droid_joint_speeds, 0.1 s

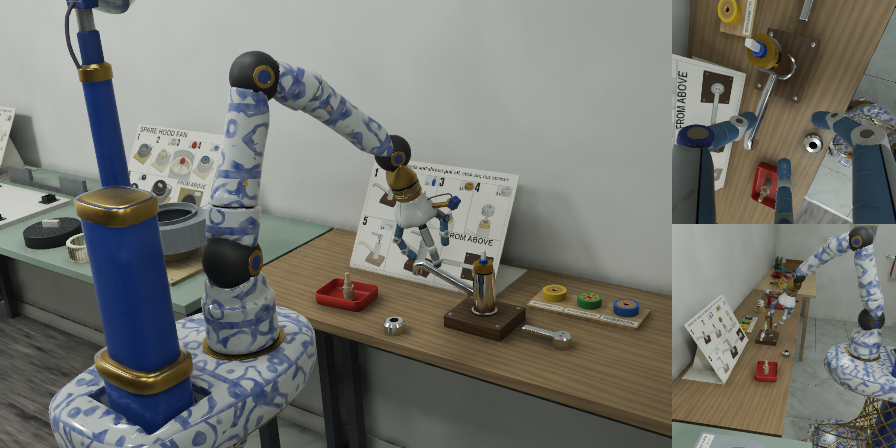R joints -14 15 -36 121 19 29 156, 486 -143 963, 31 -10 -95, -93 18 -32, 69, tips 0 -43 147, 37 21 146, -37 21 146. Torso joints 514. Camera -853 -1123 1659, 68 64 -35, 66 -75 -9

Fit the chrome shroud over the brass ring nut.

[0.08, 0.19, 0.25, 0.28, 0.21, -0.05, -0.25, 0.51, 0.000, 0.000, 0.000, 0.000, 0.000, 0.000, 0.000, 0.000, 0.000, 0.000]
